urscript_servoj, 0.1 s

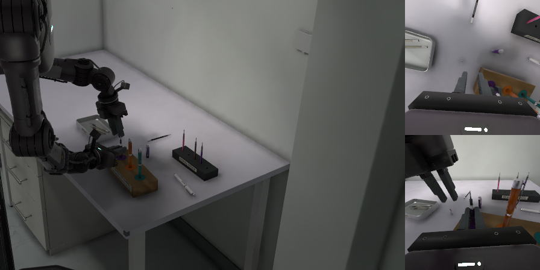R joints 1 2 -80 53 39 19 -156, 323 163 75, 72 66 -20, 68 -74 0, 9. L joints -32 5 7 111 -24 -65 56, 320 248 94, 21 -3 -98, 57 -81 15, 25. Torso joints 899. Base. Camera 204 -1387 998, 22 85 -48, 97 -22 6
servoj([0.0116, 0.0380, -1.3936, 0.9255, 0.6739, 0.3289, -2.7159]) # right
rq_move(233) # right
servoj([-0.5528, 0.0810, 0.1209, 1.9336, -0.4213, -1.1410, 0.9786]) # left
rq_move(198) # left
set_torso([0.899])
set_base([0.000, 0.000, 0.0000])

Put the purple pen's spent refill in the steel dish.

servoj([0.0123, 0.0358, -1.3923, 0.9211, 0.6725, 0.3306, -2.7139]) # right
rq_move(255) # right
servoj([-0.6748, 0.1859, 0.0805, 2.0606, -0.4912, -0.9610, 0.8620]) # left
rq_move(205) # left
set_base([0.000, 0.000, 0.0003])
